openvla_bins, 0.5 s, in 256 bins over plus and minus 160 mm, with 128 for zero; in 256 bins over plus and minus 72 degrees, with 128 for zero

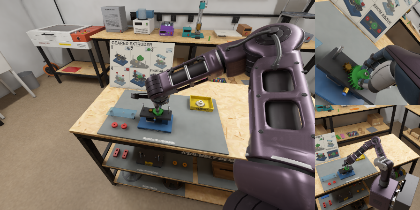R 3 16 561, 1 75 67, 17 -66 73, 15, tips 12 24 104, 20 51 106, 6 51 105, -8 36 47, -18 35 43. Base. Head -24 42. Camera 492, 0 -75 -67

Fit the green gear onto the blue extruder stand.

128 128 128 128 128 128 82 127 109 132 129 142 130 128 141 131 128 128 128 128 128 128 128 128 128 128 128
